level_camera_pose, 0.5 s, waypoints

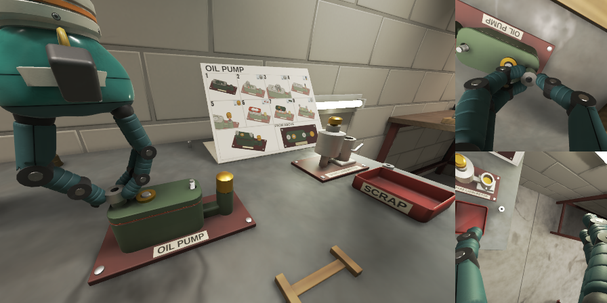R 403 -112 283, 19 82 53, 69 -50 53, 126, tips 0 -75 146, 12 74 147, -12 74 147. L -138 110 147, 0 100 0, -74 -1 -67, 10, tips 0 14 145, 12 -15 146, -12 -13 146. Base. Camera 1021, 0 39 92, 100 0 0
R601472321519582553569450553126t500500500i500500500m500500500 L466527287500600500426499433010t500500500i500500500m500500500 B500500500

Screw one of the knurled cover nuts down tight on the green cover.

L466527287499600500402499479000t500485493i500509497m500511495
